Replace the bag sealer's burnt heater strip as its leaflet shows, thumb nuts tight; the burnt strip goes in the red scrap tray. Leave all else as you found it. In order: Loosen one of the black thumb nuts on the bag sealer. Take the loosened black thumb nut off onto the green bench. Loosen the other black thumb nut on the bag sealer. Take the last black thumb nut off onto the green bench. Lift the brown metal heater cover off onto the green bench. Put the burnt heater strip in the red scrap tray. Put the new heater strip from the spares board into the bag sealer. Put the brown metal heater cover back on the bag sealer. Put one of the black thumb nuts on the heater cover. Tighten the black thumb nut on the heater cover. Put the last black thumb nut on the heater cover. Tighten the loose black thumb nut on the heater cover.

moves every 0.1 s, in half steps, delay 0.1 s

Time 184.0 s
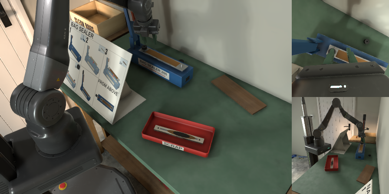C545 R495656497511596525598495479040e439538431

R566516488486442497500
R566516488486442497500
R566518488486444497500
R566518488487444495500
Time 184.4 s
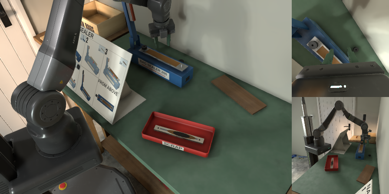C545 R510660495502598518597493523044e451546434

R564518487487442495500
R564522487486442497500
R560528486486444497500
R548534488489450496500
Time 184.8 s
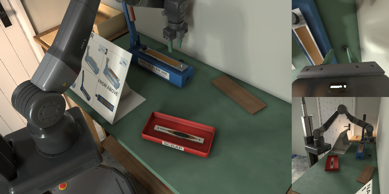C545 R524665493499600508578496562044e461556438

R530536492491458496500
R517530496493470496500
R507522495494480499500
hold
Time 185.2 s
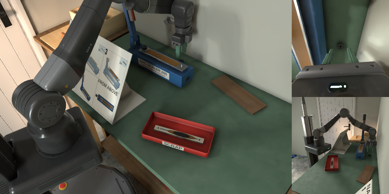C545 R531672491500600501558500582044e467565442

R498502498
R498498498500500498500
hold
hold
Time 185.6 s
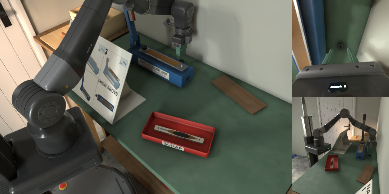C545 R531673491500600500556500583044e467566443

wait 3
R500516500
R500534500
R498540500500498502500
R498532498
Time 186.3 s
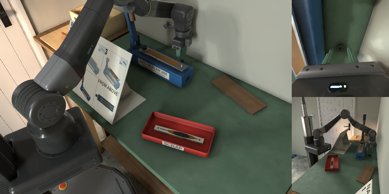C545 R531678492500600500556500583044e468568444

R498526498502500500500
R498518498
R498510498
hold
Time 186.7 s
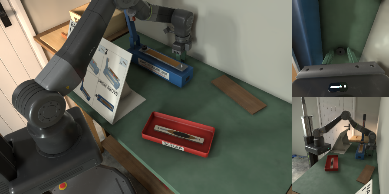C545 R531683492499600500555500583044e470572445

hold
R500498498500500500477
hold
hold
hold
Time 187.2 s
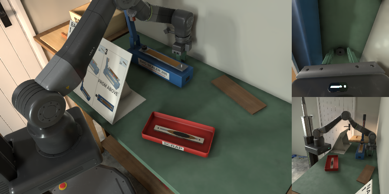C545 R531684492499600500555500583040e470572445

hold
hold
hold
R498498498500500500493
R498498498500500500504
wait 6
R498478498500498498500
R499456496500496498500
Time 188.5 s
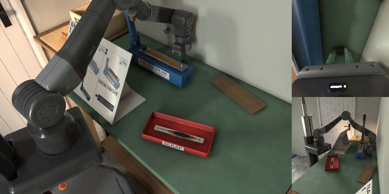C545 R531683491499600500555500583026e470572445

R497432485500490500500
R494420470500486502500
R489422447500484500500
R486434430500484500500
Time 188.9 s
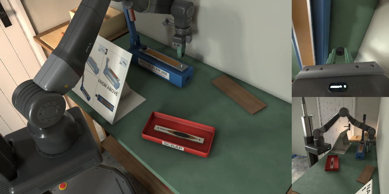C545 R530669487500600500548500588026e467563441

R483450417500484500500
R482464412500484502500
R481474416500486502500
R484482429500488500500
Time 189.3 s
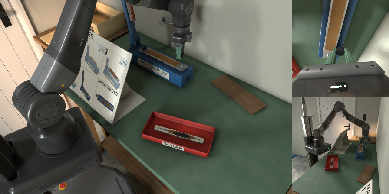C545 R526659470499600501537500593026e462549429

R489488448498492500500
R493492464498494500500
R496496481
hold
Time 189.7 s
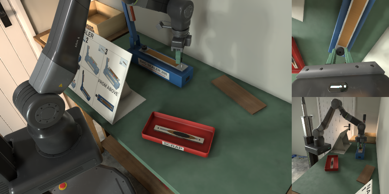C545 R524657459500600500532500595026e460543422

hold
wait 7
R500500498
R505502497
R507504495
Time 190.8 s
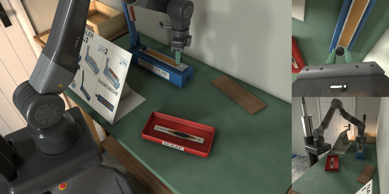C545 R524657459500600500532500595026e460543422

R507504495
R509504496
R509504494
R507504495
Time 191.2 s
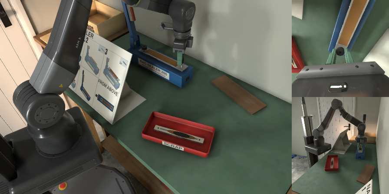C545 R526658459500600500532500595026e462544422

R503506497
R498508498
R498508498
R498508500
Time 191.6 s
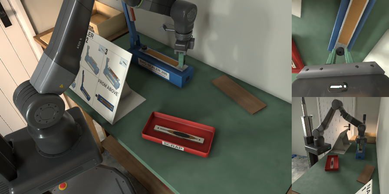C545 R527660458500600500532500595026e463545423

R498508500
R498506498
R498502498
hold
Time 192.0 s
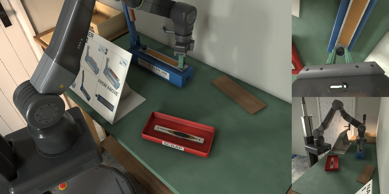C545 R527662458500600500532500595026e463546423

hold
R498500498500550498500
R498500498500600498500
R498500498500616500500
R498500500502618500500
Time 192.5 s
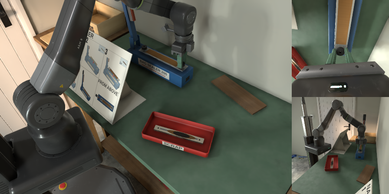C545 R527662458500600500563500577026e463546423

R498500500500618500500
R498500500500618500500
R500500500500618500500
R500500500500618500500
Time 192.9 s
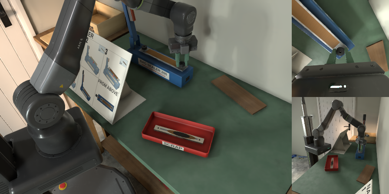C545 R527662458500600500600500500026e463546423

R500500498500618500500
R500500498500620500500
R500500498500620500500
R500500498500618500500
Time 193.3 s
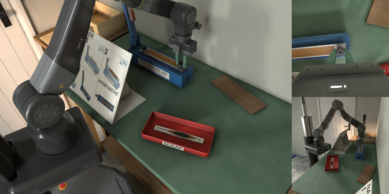C545 R527662458500600500563500422026e463546423

R500500498500618500500
R500500498500618500500
R500500498500618500500
R500500498500618500500
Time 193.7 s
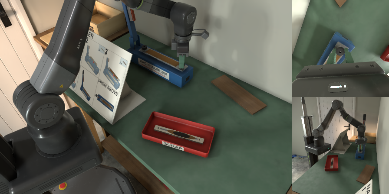C545 R527662458500600500479500402026e463546423

R500500498500618500500
R500500498500618500500
R500500498500620500500
R500500498500612500500
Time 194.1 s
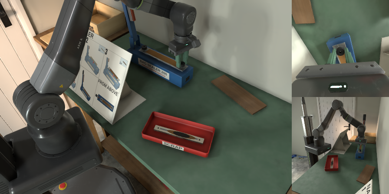C545 R527662458500600500411500454026e463546423

R498500498500572502500
R498500498500530502511
R498500498500510500500
R498498498500494500500
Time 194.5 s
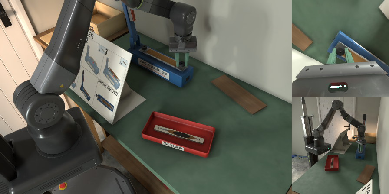C545 R527662459500600500400500508026e463546423

R498498498500450500500
R500498498500406500500
R498498498500386500500
R498498498500382500500
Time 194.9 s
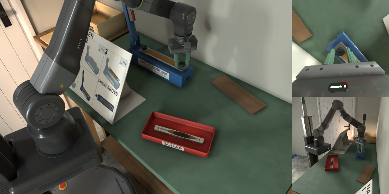C545 R527662458500600500404500474037e463546423

R498498500500382500500
R500498500500382500500
R498498498500382500500
R498498498500382500500
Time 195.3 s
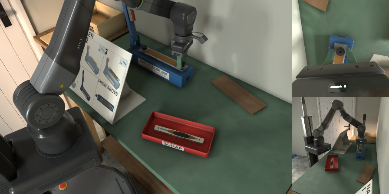C545 R527662458500600500459500409037e463546423

R498498498500382500500
R498500500500382500500
R498500500500382500500
R498498498500382500500
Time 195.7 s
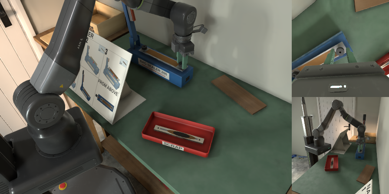C545 R527662458500600500545500411037e463546423

R500498498500382500500
R500498498500382498500
R498498500500380498500
R496498499500380500500
